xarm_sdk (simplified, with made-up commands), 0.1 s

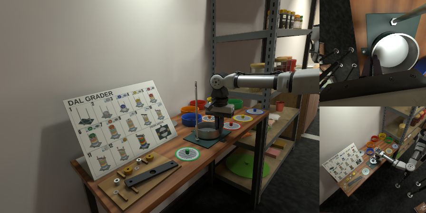R 516 409 41, 0 1 -100, 98 21 0, 5. Base. Camera 132 1078 407, 72 -62 -30, -67 -74 -9
arm.set_servo_cartesian([515.6, 408.6, 40.5, -179.9, -0.7, 102.0])
arm.set_gripper_position(40)
base.move(0.0, 0.0, 0.0)

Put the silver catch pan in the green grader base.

arm.set_servo_cartesian([515.6, 408.6, 39.5, -179.8, -0.8, 102.0])
arm.set_gripper_position(149)
